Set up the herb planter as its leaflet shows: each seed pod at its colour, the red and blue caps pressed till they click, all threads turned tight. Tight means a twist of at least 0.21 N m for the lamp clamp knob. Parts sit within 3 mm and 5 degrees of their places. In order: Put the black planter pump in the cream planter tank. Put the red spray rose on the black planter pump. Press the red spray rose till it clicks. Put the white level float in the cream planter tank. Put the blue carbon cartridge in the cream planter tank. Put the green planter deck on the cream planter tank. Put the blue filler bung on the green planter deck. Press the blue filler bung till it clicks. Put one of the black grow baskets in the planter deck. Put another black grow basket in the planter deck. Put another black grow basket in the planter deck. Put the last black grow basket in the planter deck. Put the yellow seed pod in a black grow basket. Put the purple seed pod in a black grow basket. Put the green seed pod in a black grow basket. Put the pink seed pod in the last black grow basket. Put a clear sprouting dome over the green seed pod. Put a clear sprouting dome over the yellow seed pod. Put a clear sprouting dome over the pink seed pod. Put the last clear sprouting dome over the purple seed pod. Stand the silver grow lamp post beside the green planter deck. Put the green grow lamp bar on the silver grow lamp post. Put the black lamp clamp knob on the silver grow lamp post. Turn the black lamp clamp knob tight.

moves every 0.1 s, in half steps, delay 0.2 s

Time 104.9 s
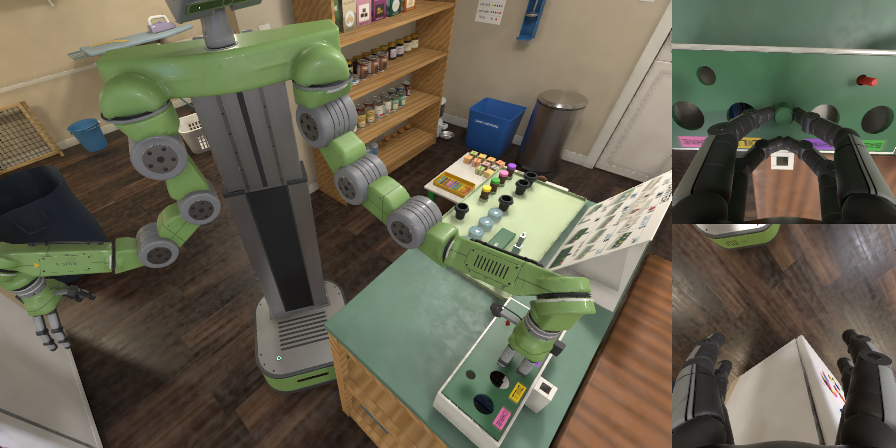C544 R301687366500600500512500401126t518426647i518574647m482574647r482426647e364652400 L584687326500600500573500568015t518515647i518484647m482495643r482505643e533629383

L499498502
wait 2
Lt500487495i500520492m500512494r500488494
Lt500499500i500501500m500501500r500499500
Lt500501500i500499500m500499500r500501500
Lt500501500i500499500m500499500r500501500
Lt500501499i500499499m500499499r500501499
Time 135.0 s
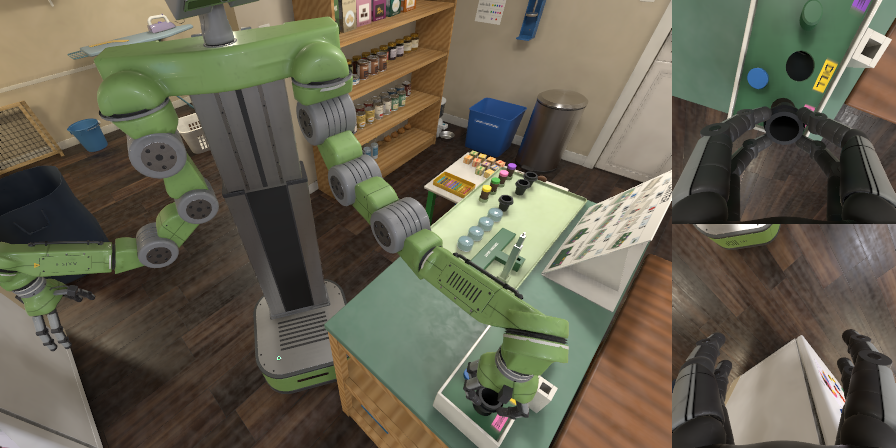C544 R301687366500600500512500401126t518426647i518574647m482574647r482426647e364652400 L561679305500600500588500453027t519522646i518478647m482479647r482522647e523621372

L500542502
L499534502
L500522502
hold
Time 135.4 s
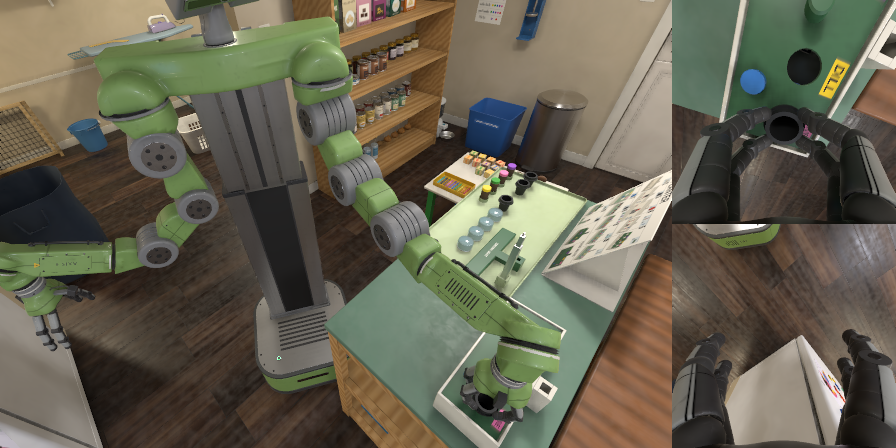C544 R301687366500600500512500401126t518426647i518574647m482574647r482426647e364652400 L561688306500600501588500453027t519522646i518478647m482479647r482522647e523623372

hold
hold
Lm500508497
Lt500499499i500504498m500504498r500496498
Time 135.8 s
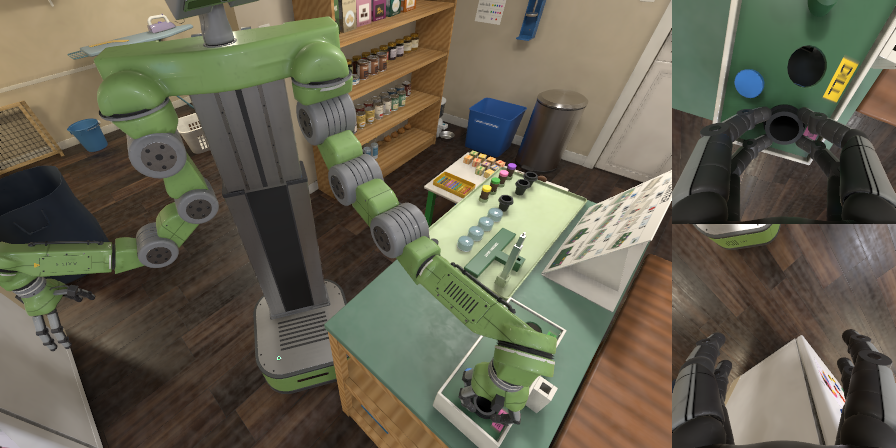C544 R301687366500600500512500401126t518426647i518574647m482574647r482426647e364652400 L561690306500600500588500453027t519522646i518478647m482479647r482522646e523624372

L501498504t500505500i500497499m500496499r500503499
Lt499509501i500492500m500491500r500508500
L500498502t499509501i500490501m500490501r500509501
Lt500505501i500493501
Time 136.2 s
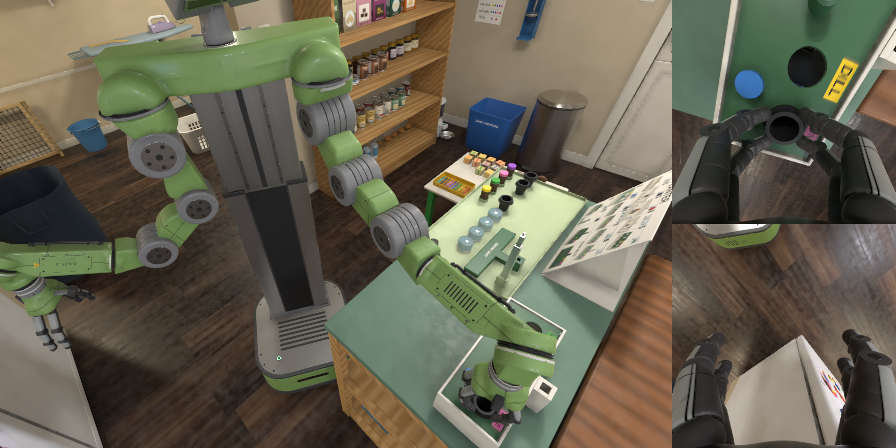C544 R301687366500600500512500401126t518426647i518574647m482574647r482426647e364652400 L562690306500600500588500453038t518528646i518474646m482474646r482527646e523624372

Lm500497500r500503500
L499498502
hold
hold
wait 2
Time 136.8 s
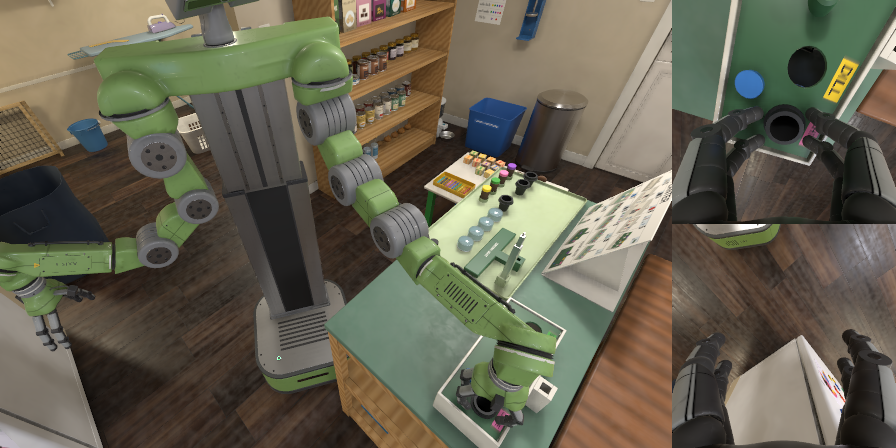C544 R301687366500600500512500401126t518426647i518574647m482574647r482426647e364652400 L561690306500600500588500453046t519531647i518469647m482469647r482531646e523624372

L501498504
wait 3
L499476504
L501454512
L507450539
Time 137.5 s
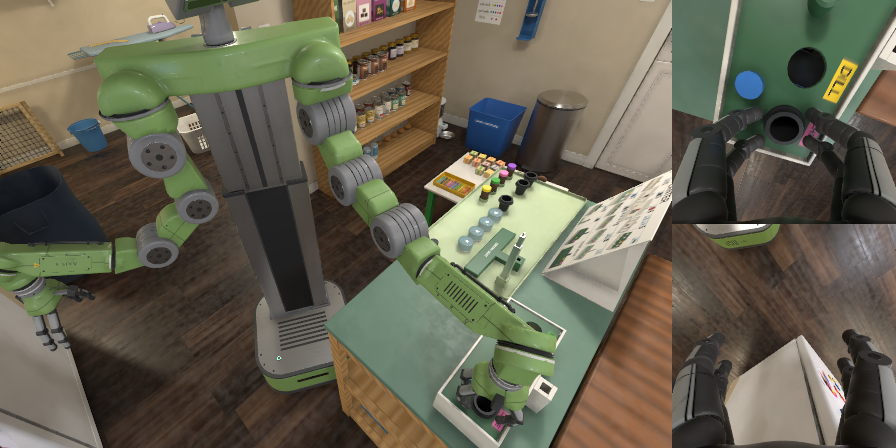C544 R301687366500600500512500401126t518426647i518574647m482574647r482426647e364652400 L561688306500600500588500453046t519531647i518469647m482469647r482531646e522624373

L513458571
L518476594
L523492606
L523502608
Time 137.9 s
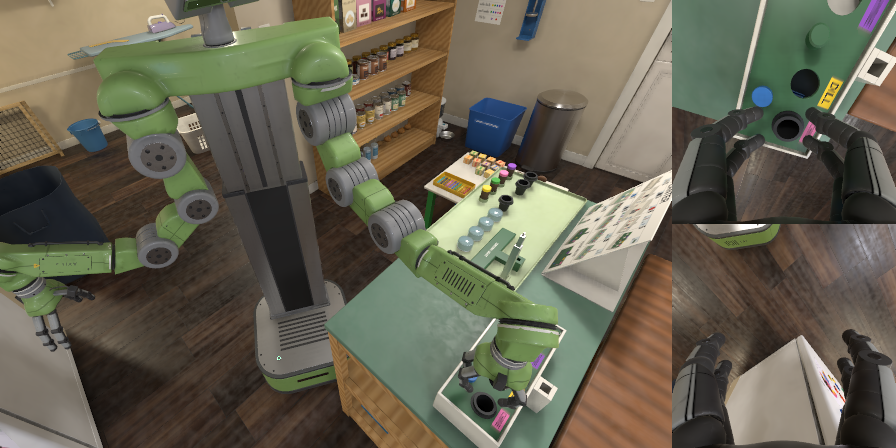C544 R301687366500600500512500401126t518426647i518574647m482574647r482426647e364652400 L564679319501600499588499453046t519531647i518469647m482469647r482531646e521628383

L521506608
L521508608
L521506608
L524506609
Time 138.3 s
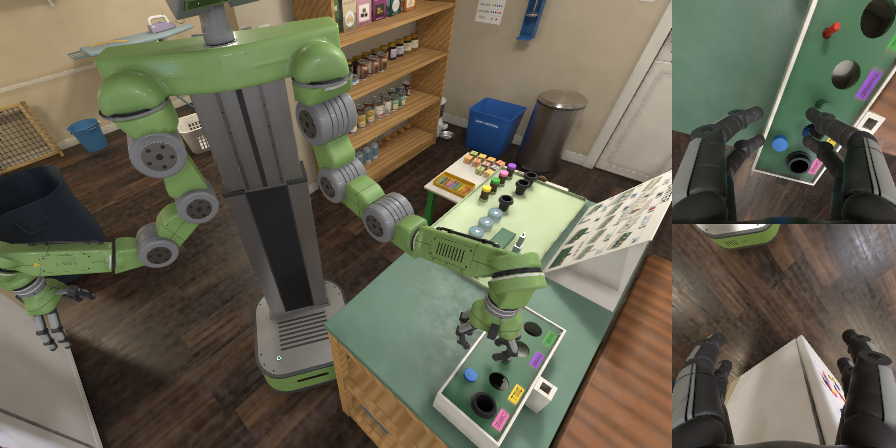C544 R301687366500600500512500401126t518426647i518574647m482574647r482426647e364652400 L568680339501600499588499453046t519531647i518469647m482469647r482531646e518635399

L523508608
L525508607
L529506606
L534506607
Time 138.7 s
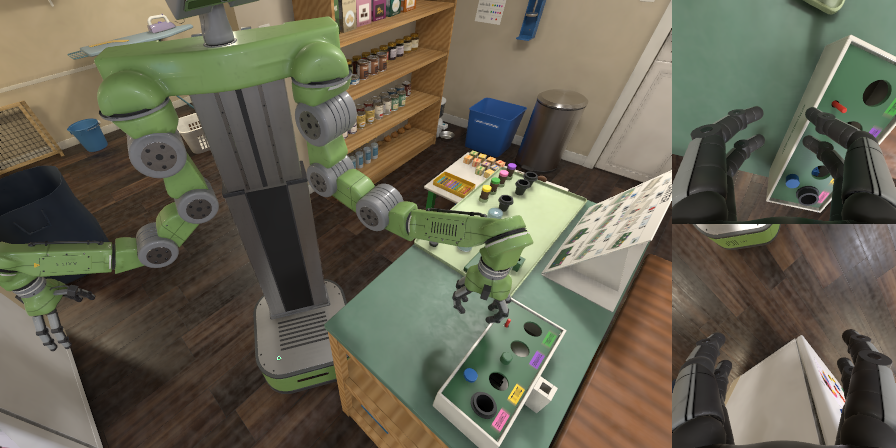C544 R301687366500600500512500401126t518426647i518574647m482574647r482426647e364652400 L574681365501600499589499453046t519531647i518469647m482469647r482531646e515638412

L535508605
L537508604
L540506601
L544506601e511492528
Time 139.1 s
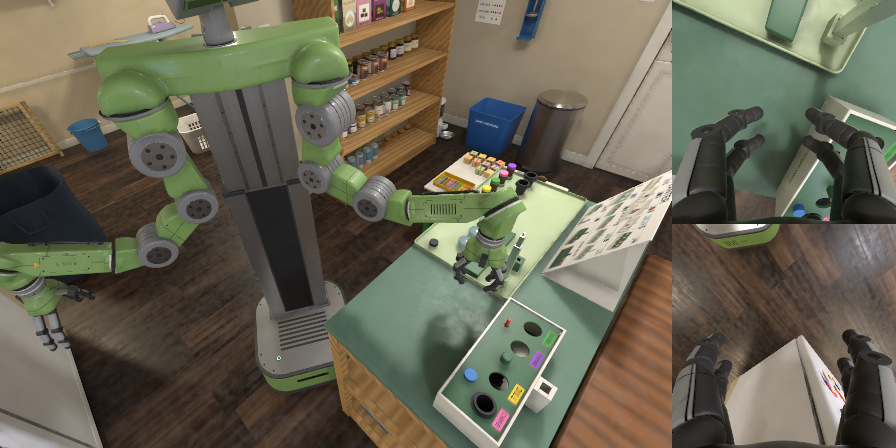C544 R301687366500600500512500401126t518426647i518574647m482574647r482426647e364652400 L580682384500600499588499453046t519531647i518469647m482469647r482531646e514639421

L546506598e517490527
L548506598e524492525
L552506597e530494524
L553504592e537492524
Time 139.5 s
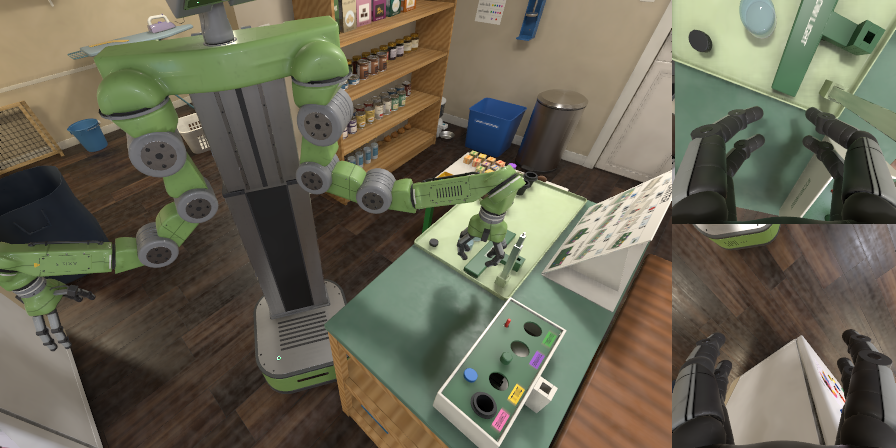C544 R301687366500600500512500401126t518426647i518574647m482574647r482426647e364652400 L590683406500600500588500453046t519531647i518469647m482469647r482531646e518637427

L557504591e543488525
L558504591
L560504589
L560504589
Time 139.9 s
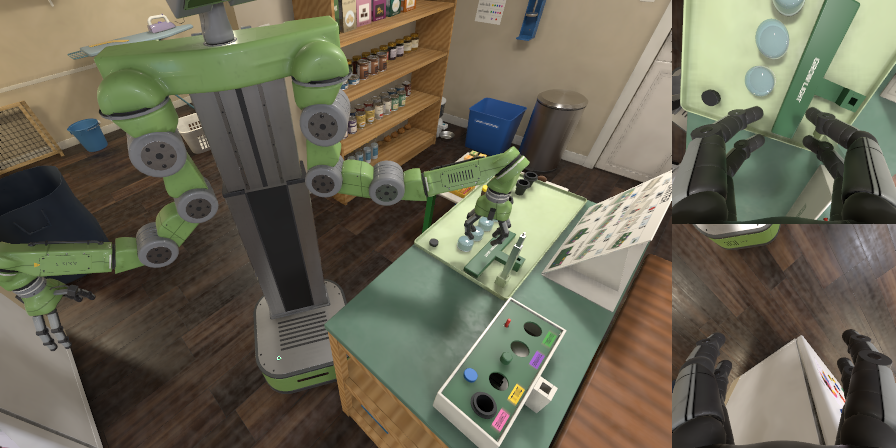C544 R301687366500600500512500401126t518426647i518574647m482574647r482426647e364652400 L602685426499600500588500453046t519531647i518469647m482469647r482531646e528634433

L560504589
L560504589
L560504589
L557504583
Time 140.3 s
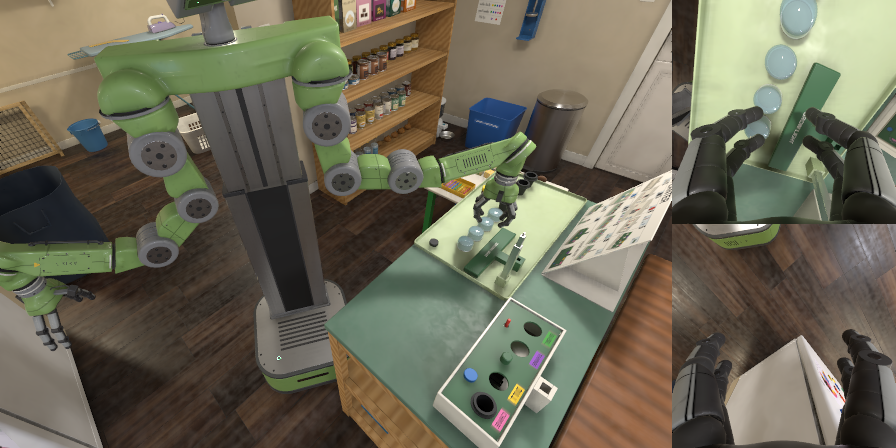C544 R301687366500600500512500401126t518426647i518574647m482574647r482426647e364652400 L615686445499600500588501453046t519531647i518469647m482469647r482531646e541630440

L550502574
L540500558
L528500539
L513500520
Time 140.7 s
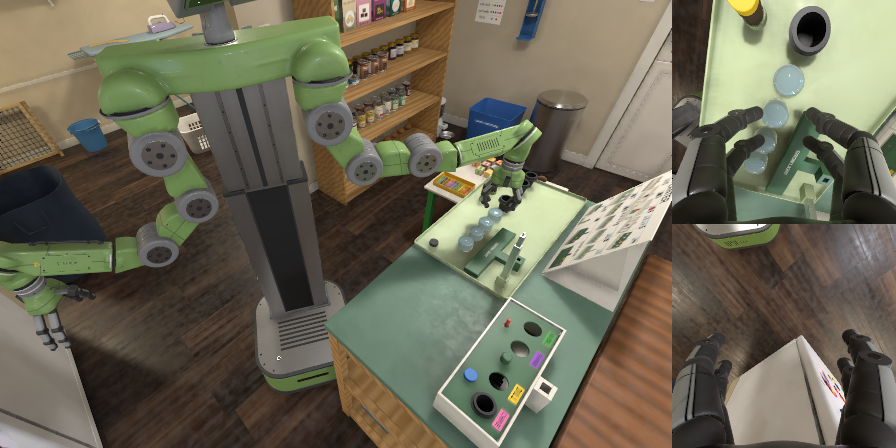C544 R302687366500600500512500401126t518426647i518574647m482574647r482426647e364652400 L627687464499600500588501453046t519531647i518469647m482469647r482531646e552622449

hold
hold
hold
hold
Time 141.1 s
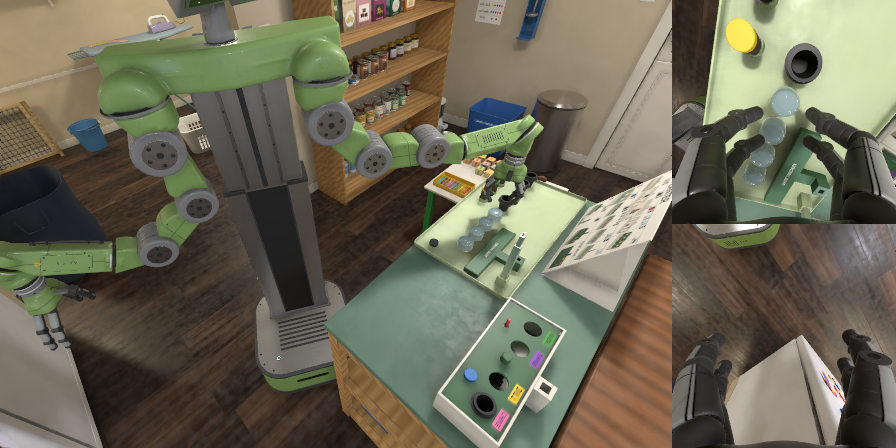C544 R302687366500600500512500401126t518426647i518574647m482574647r482426647e364652400 L629687466500600500588500453046t519531647i518469647m482469647r482531646e554621450

hold
L500498498
hold
hold
hold
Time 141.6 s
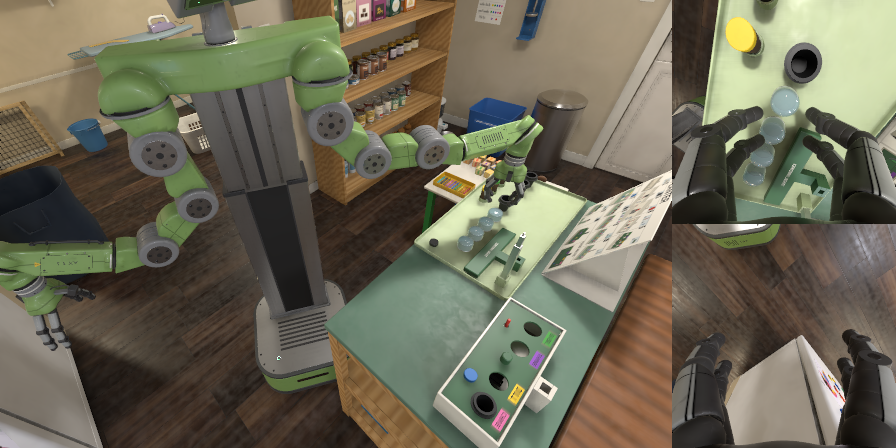C544 R302687366500600500512500401126t518426647i518574647m482574647r482426647e364652400 L629687466500600500588500453046t519531647i518469647m482469647r482531646e554621450

B499502500
B494510500
B488520500
B482531500
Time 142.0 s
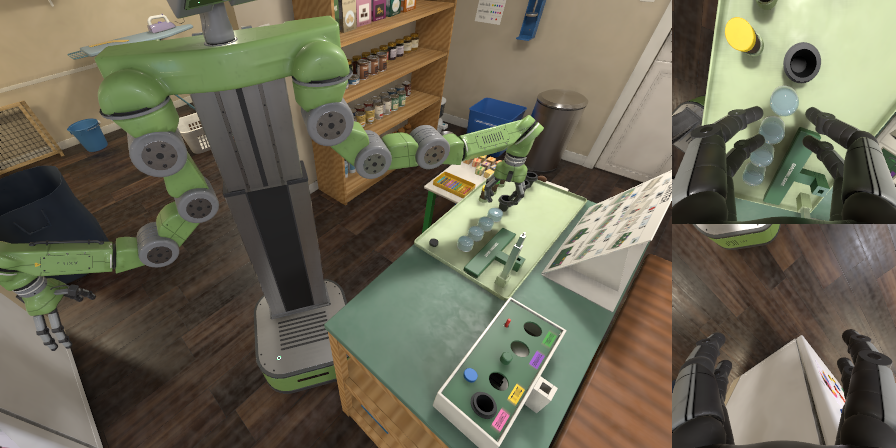C544 R302687367501600500512500401126t518426647i518574647m482574647r482426647e366652401 L630687467500600500588500453046t519531647i518469647m482469647r482531646e555621451

B476540500
B472546500
B469551500
B468554500
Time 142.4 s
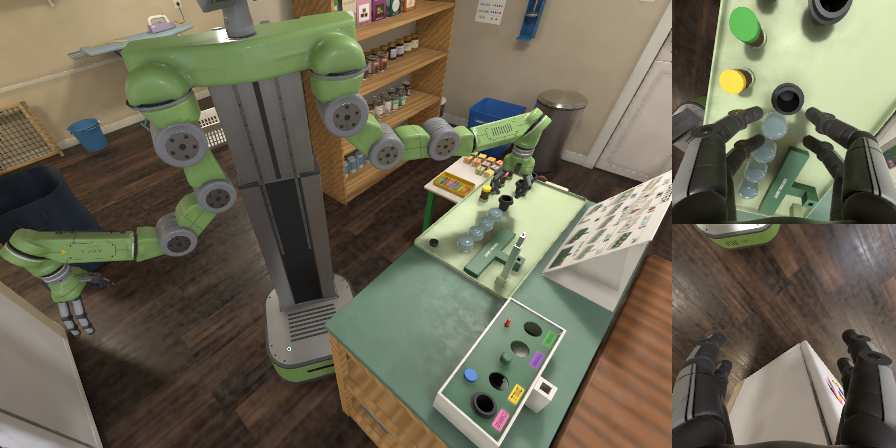C544 R319687383500600500512500401126t518426647i518574647m482574647r482426647e380652414 L647687483500600500588500453046t519531647i518469647m482469647r482531646e569621464

B467555500
B468553500
B471549500
B475543500
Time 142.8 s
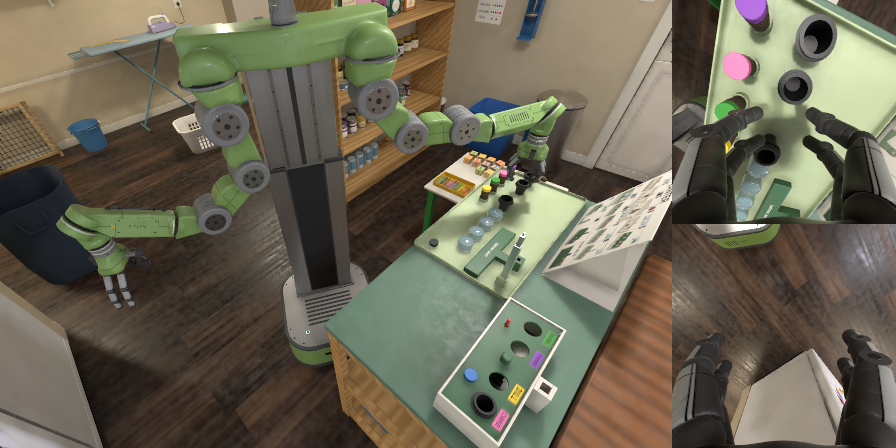C544 R339687402500600500512500401126t518426647i518574647m482574647r482426647e399652433 L667688502500600500588500453046t519531647i518469647m482469647r482531646e589621483

B479536500
B484527500
B490517500
hold
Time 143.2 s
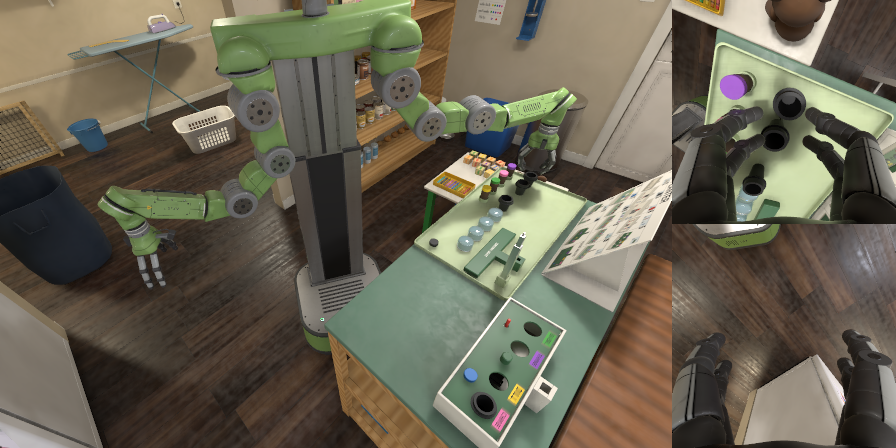C544 R351686413500600500512500401126t518426647i518574647m482574647r482426647e413652446 L679688513500600500588500453046t519531647i518469647m482469647r482531646e602621495

hold
L494496493 B500500500
L496510491
L500524490
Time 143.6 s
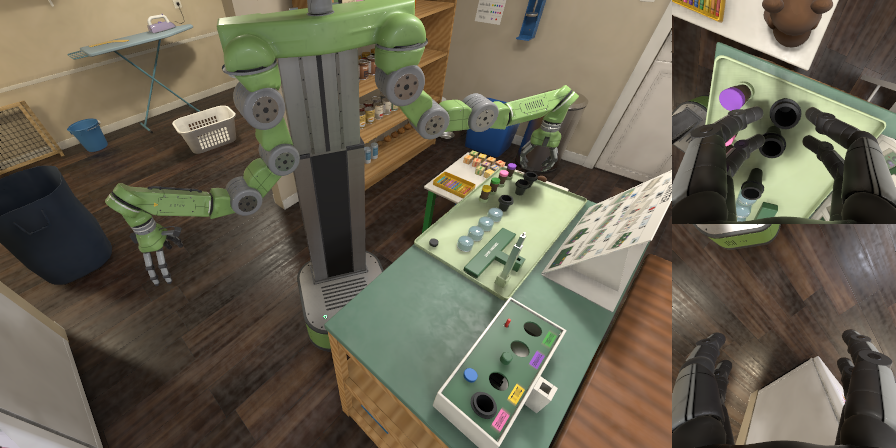C544 R351687413501600500512500401126t518426647i518574647m482574647r482426647e414652447 L679687513501600500588500453046t519531647i518469647m482469647r482531646e604621497

L501518494
hold
hold
hold
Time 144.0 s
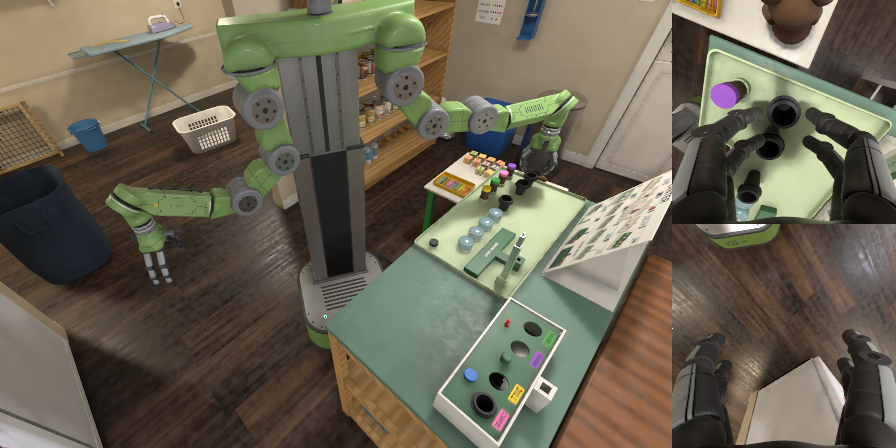C544 R352686414500600500512500401126t518426647i518574647m482574647r482426647e415652447 L679690512500600500588500453046t519531647i518469647m482469647r482531646e604623496

L496498501
hold
hold
hold
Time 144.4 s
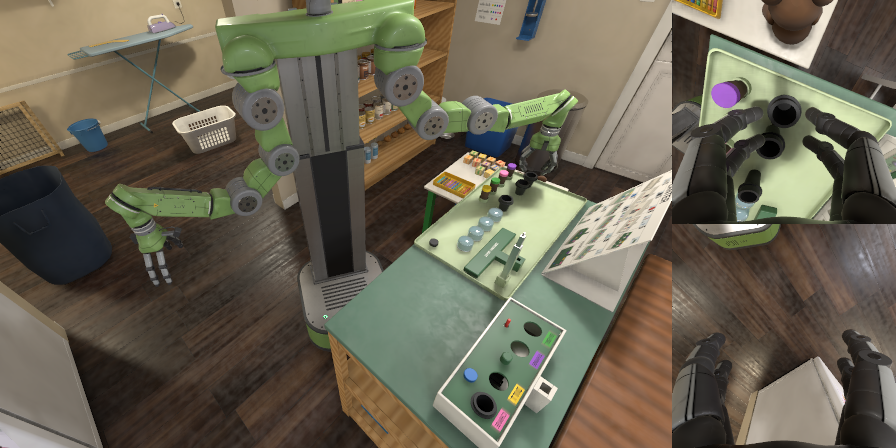C544 R352687414500600500512500401126t518426647i518574647m482574647r482426647e415652447 L679690511500600500588500453046t519531647i518469647m482469647r482531646e604623496

hold
L500508502
L501518504
L500526502
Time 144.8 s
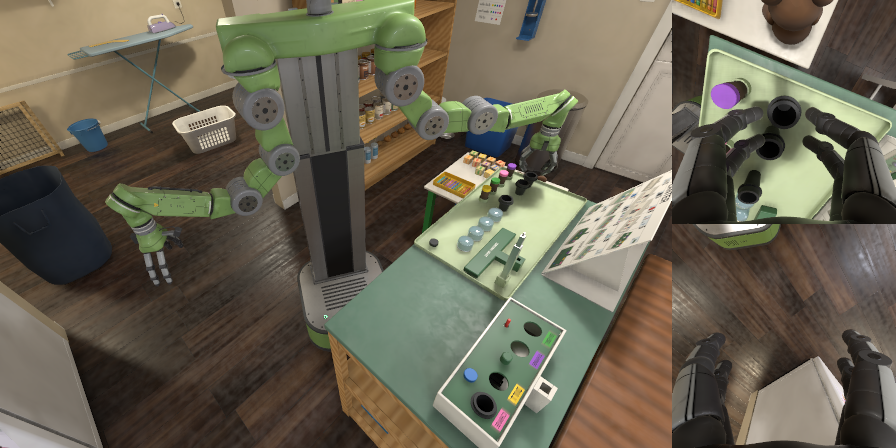C544 R352687414500600500512500401126t518426647i518574647m482574647r482426647e415652447 L679691512500600500588500453046t519531647i518469647m482469647r482531646e604623496

L500526502
L498524500
L498518500
L498510500
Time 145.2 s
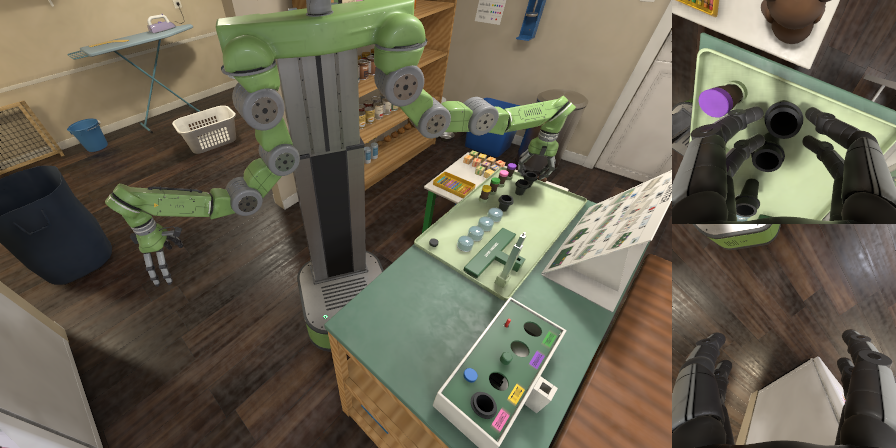C544 R352687414500600500512500401126t518426647i518574647m482574647r482426647e415652447 L679697512500600500588500453046t519531647i518469647m482469647r482531646e605625496

hold
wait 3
Lt500493500i500506500m500506500r500495500
Lt500488500i500511500m500511500r500489500
Lt500488499i500512500m500512500r500489500
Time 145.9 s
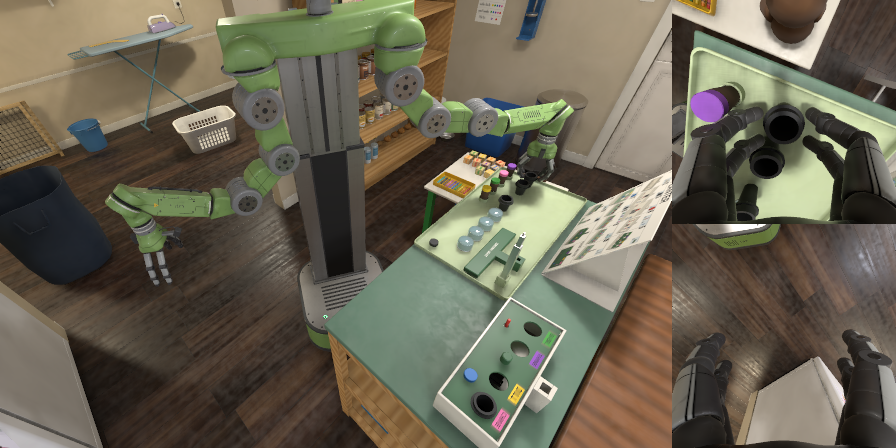C544 R352687414500600500512500401126t518426647i518574647m482574647r482426647e415652447 L679698512500600500588500453044t519530647i518470647m482470647r482530646e605625496

Lt500494499i500506500m500505500r500496500
Lt500499500i500500499m500499500r500496501
Lt500496498i500505498m500505498r500497499
Lt500492498i500511497m500511497r500492498
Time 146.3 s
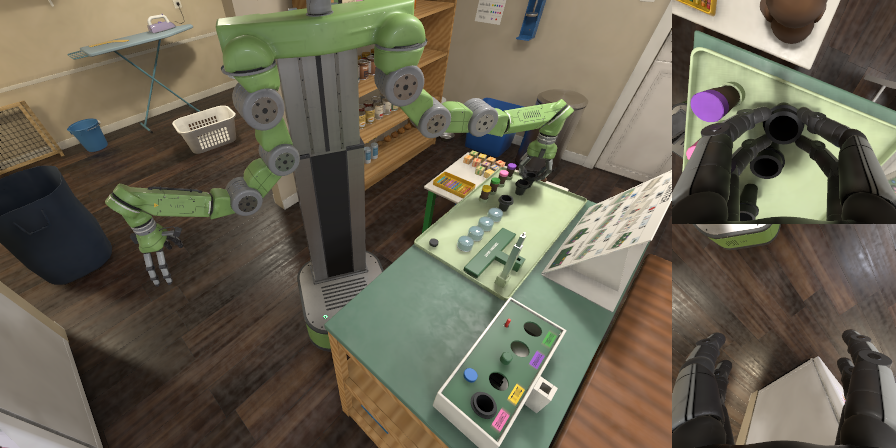C544 R352687414500600500512500401126t518426647i518574647m482574647r482426647e415652447 L679698512500600500588500453028t519521647i518477647m482478647r482522646e605625496

Lr500493497
Lm500510497r500492497
hold
hold
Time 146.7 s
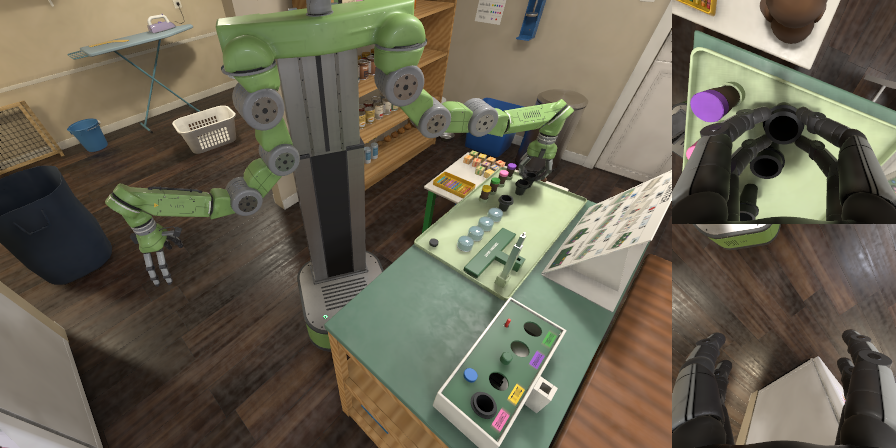C544 R352687414500600500512500401126t518426647i518574647m482574647r482426647e415652447 L679698512500600500588500453027t519521647i518478647m482478647r482521647e605625496

hold
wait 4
L498476499500502500500
L498452492
L499432471500504500500
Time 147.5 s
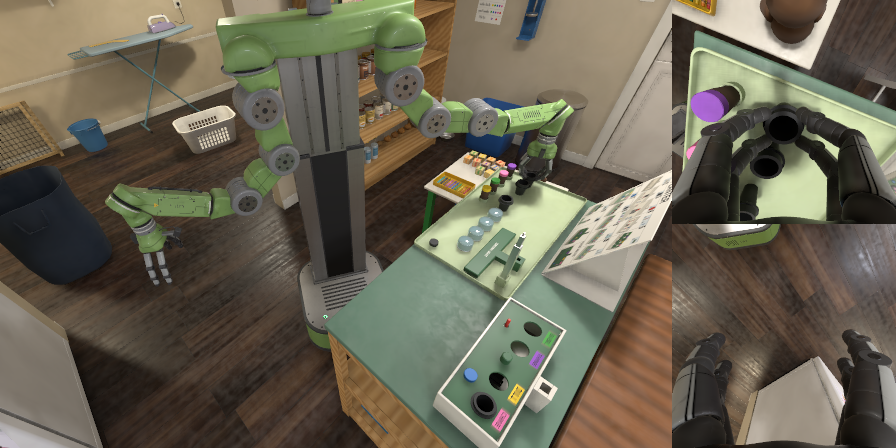C544 R352687414500600500512500401126t518426647i518574647m482574647r482426647e415652447 L679697512500600500588500453027t519520647i518478647m482478647r482521646e604625496

L498428447500504500500
L498442420500506500500
L497464400500506502500
L493480391500506502500
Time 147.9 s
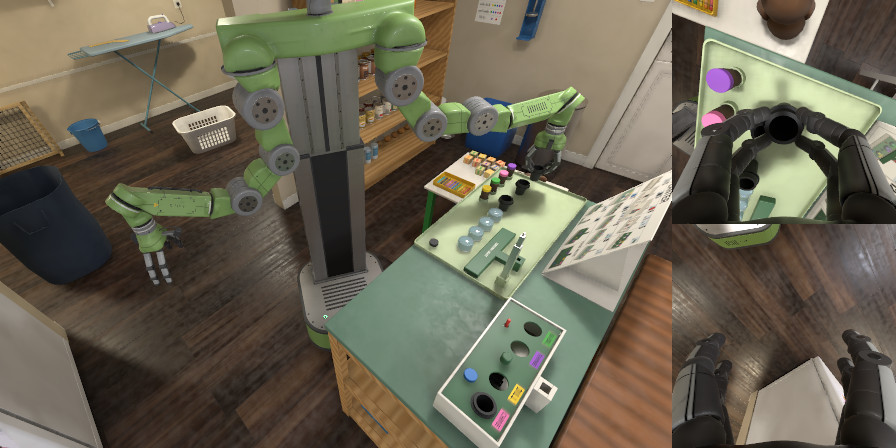C544 R352687414500600500512500401126t518426647i518574647m482574647r482426647e415652447 L679683501501600500587499450027t519520647i518478647m482478647r482521646e602622491

L488486390500506500500
L479490394498506500500
L473488395498506500500
L465488395498506500500
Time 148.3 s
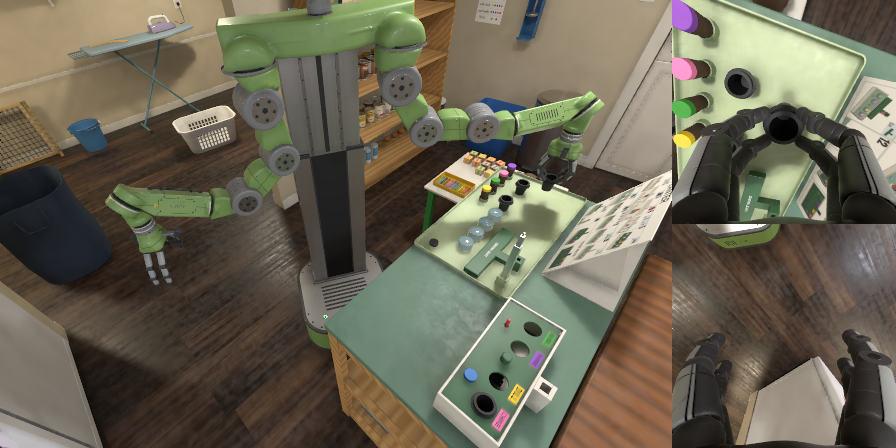C544 R352687413500600500512500401126t518426647i518574647m482574647r482426647e415652447 L676680475501600501584500446027t519520647i518478647m482478647r482521646e600623480

L462488398498506500500
L458490399499506502500
L454490402500506502500
L448490403500506500500
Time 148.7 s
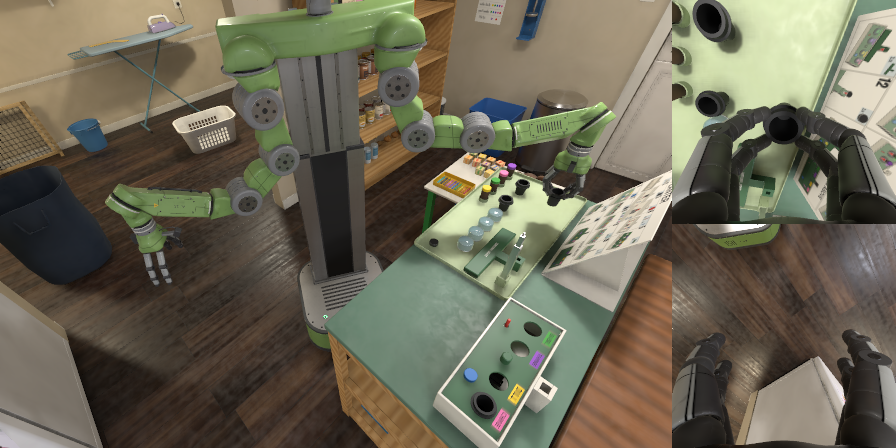C544 R352687413500600500512500401126t518426647i518574647m482574647r482426647e415652447 L669678455501600500582500443027t519520647i518478647m482478647r482521646e594626470

L447490406498504500500
L445488408498506500500
L443488409
L441490407499506502500
